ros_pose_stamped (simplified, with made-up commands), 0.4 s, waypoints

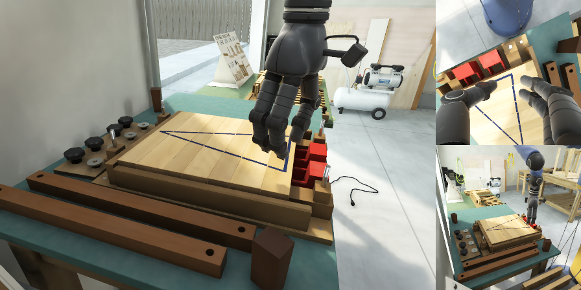R 529 -69 124, 1 0 -100, 21 98 0, 44, tips 0 -34 177, 15 33 178, -15 32 178. Base. Camera 416 316 310, 49 -74 -46, -83 -55 1
pose: {position: {x: 0.5293, y: -0.0687, z: 0.1240}, orientation: {x: 0.107, y: 0.994, z: -0.002, w: 0.003}}
gripper: {position: 0.0441}
thumb: {thumb_x: 0.0000, thumb_y: -0.0340, thumb_z: 0.1767}
index: {index_x: 0.0152, index_y: 0.0326, index_z: 0.1783}
middle: {middle_x: -0.0152, middle_y: 0.0324, middle_z: 0.1782}
base: {forward: 0.0000, left: 0.0000, turn_left: 0.000}

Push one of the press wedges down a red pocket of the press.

pose: {position: {x: 0.5164, y: -0.0257, z: 0.1264}, orientation: {x: -0.266, y: 0.964, z: 0.000, w: 0.003}}
gripper: {position: 0.0438}
thumb: {thumb_x: 0.0000, thumb_y: -0.0340, thumb_z: 0.1768}
index: {index_x: 0.0152, index_y: 0.0325, index_z: 0.1785}
middle: {middle_x: -0.0152, middle_y: 0.0323, middle_z: 0.1784}
